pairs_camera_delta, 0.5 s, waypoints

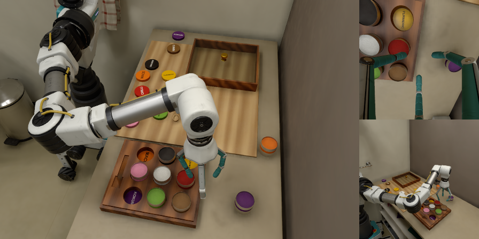R 66 175 862, 9 66 75, 85 34 -41, 67, tips 0 -40 200, 35 20 200, -35 20 200. Base. Camera 870, -1 -63 -78

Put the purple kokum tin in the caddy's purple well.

position x=+123 y=+38 z=-10 rotation rx=-1.5 ry=-0.2 rz=+0.4 grip=-1 index index_x=-1 index_y=+0 index_z=+0 middle middle_x=+0 middle_y=+0 middle_z=+0 | base forward=+0 left=+0 turn_left=+0.0
